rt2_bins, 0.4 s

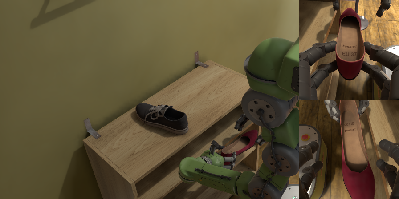R 369 -88 507, 5 79 -61, 100 -2 5, 94, tips 18 -55 147, 18 55 147, -18 55 147, -18 -55 147. L 373 41 479, 11 -89 -45, -99 -12 0, 35, tips 18 27 145, 18 -25 145, -18 -23 145, -18 25 146. Camera -340 809 1620, 67 -42 -61, -61 -78 -14

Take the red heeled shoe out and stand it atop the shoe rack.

0 125 133 121 129 135 134 64 128 128 128 128 128 128 128 128 128 128 128 128 120 131 126 129 128 114 214 128 128 128 128 128 128 128 128 128 128 128 128
